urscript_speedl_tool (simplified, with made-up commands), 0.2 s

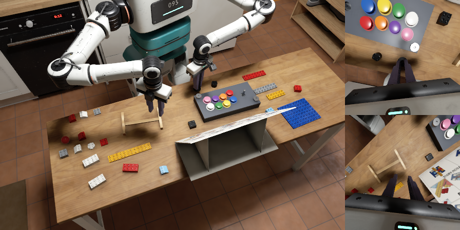R -75 892 617, 0 100 0, 89 0 -45, 37. L 118 993 838, 0 100 0, -73 0 -68, 14. Base. Camera 1046, -1 83 55, 100 1 0

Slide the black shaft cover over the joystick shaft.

right: speedl(in_tool([0.000, 0.000, 0.000, 0.00, 0.00, 0.00]), a=5)
right: rq_move(180)
left: speedl(in_tool([0.073, -0.049, -0.162, 0.00, 0.00, 0.00]), a=5)
left: rq_move(255)
set_base([0.000, 0.000, 0.00])
